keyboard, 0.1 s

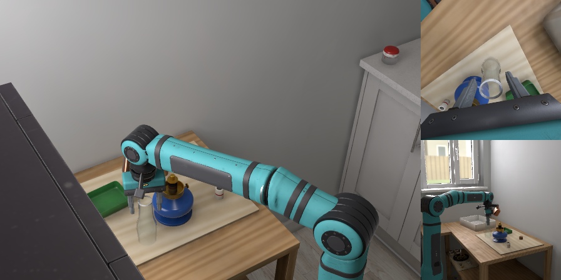R -150 1233 1212, 0 100 0, -98 0 -20, 64. Camera 1374, 2 63 77, 100 -2 0

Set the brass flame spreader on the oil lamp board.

> r9
